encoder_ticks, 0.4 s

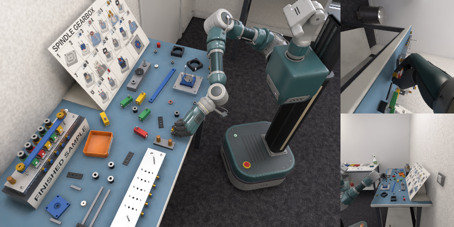R joints 120 -1 -113 91 -128 52 -152, 609 201 16, 76 -28 -59, 34 94 0, 4, tips 15 32 124, 16 59 125, 7 44 66, -10 41 58, -21 40 53. Torso joints 440. Base. Camera 734 801 915, -11 -60 -79, -98 17 0
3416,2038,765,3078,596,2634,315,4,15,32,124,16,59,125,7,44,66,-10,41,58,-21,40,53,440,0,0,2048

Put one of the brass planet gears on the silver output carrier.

3423,2040,768,3076,608,2633,306,0,16,39,122,17,51,123,7,45,64,-10,42,58,-21,41,53,440,0,0,2048
